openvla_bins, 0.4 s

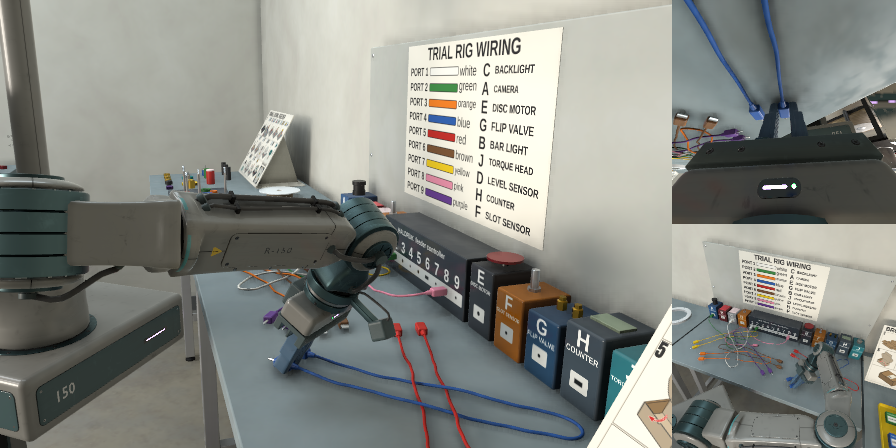R -64 186 796, -43 78 46, -53 20 -82, 15. Base. Camera 1237, 0 -97 -24

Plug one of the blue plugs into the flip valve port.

132 92 117 128 140 131 0 128 128 128
